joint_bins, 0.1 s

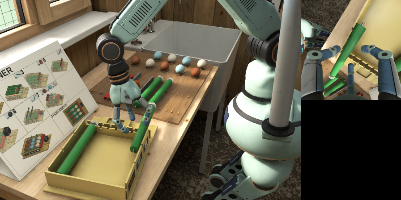R joints -40 33 98 5 56 27, 320 329 105, -26 -2 -97, 95 17 -26, 60, tips 0 -38 146, 33 19 147, -33 19 147. Torso joints 291. Base. Camera -12 955 650, 34 -77 -55, -91 -41 0

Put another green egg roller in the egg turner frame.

128 119 144 121 110 132 107 128 128 128 128 128 128 128 128 128 128 128 128 128
